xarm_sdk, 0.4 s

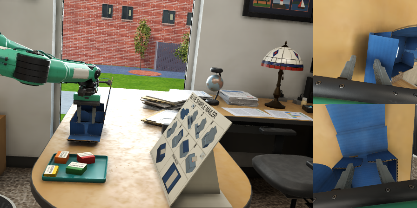R 604 -96 74, 1 0 -100, -100 7 -1, 50. L 632 184 65, 7 -57 -82, -15 -82 56, 40. Base. Camera 629 -1559 502, 19 96 -22, 98 -17 9
right.set_servo_cartesian([604.3, -96.0, 73.7, -179.6, 0.0, -94.2])
right.set_gripper_position(387)
left.set_servo_cartesian([632.4, 184.0, 65.3, 145.8, -8.2, -4.9])
left.set_gripper_position(309)
base.move(0.0, 0.0, 0.0)

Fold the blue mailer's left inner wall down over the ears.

right.set_servo_cartesian([603.4, -97.6, 63.3, -180.2, -0.1, -94.3])
right.set_gripper_position(396)
left.set_servo_cartesian([628.0, 130.1, 76.8, 142.7, -8.0, -5.1])
left.set_gripper_position(312)
base.move(0.0, 0.1, 0.0)
